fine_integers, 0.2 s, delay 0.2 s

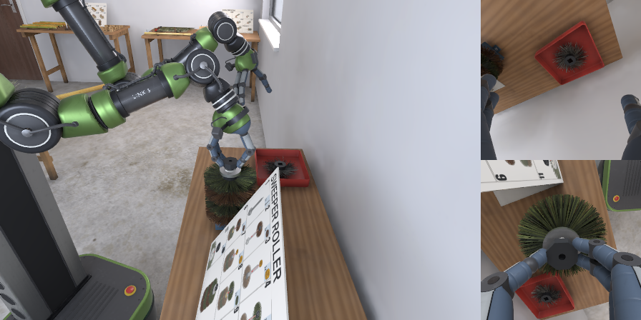R 593 168 210, 0 0 -100, -100 -2 0, 29, tips 0 -23 145, 12 22 146, -12 24 146. L 561 480 273, 35 -13 -93, 34 94 0, 126, tips 0 84 140, 12 -83 141, -12 -83 141. Base. Camera 802 -397 601, -26 80 -54, 94 33 3
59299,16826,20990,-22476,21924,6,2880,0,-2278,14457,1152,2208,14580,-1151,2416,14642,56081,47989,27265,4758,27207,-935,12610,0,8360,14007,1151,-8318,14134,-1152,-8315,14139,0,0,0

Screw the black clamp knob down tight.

59240,16815,21094,-21368,22985,-31,1417,0,257,13409,1151,389,13949,-1152,182,13897,56040,47974,27294,4757,27204,-936,12610,0,8366,14002,1151,-8325,14127,-1151,-8322,14132,9,7,1
